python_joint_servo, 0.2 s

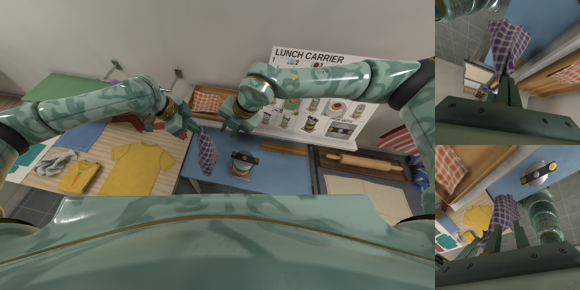R joints 82 31 -96 117 -128 81 94, 361 -39 492, 8 27 -96, -48 -83 -27, 26. L joints 61 46 -78 117 97 -68 1, 372 67 486, 5 -57 -82, 99 10 -1, 2. Torso joints 669. Base. Camera 77 0 909, 48 0 -88, -1 -100 0
right.servo_j([1.425, 0.547, -1.674, 2.040, -2.233, 1.411, 1.640])
right.gripper.move(0.026)
left.servo_j([1.072, 0.797, -1.356, 2.047, 1.698, -1.184, 0.017])
left.gripper.move(0.002)
torso.move(0.669)
base.move(0.000, 0.000, 0.000)

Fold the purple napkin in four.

right.servo_j([1.408, 0.623, -1.673, 2.083, -2.210, 1.342, 1.524])
left.servo_j([1.139, 0.773, -1.394, 2.079, 1.680, -1.274, 0.204])
left.gripper.move(0.000)
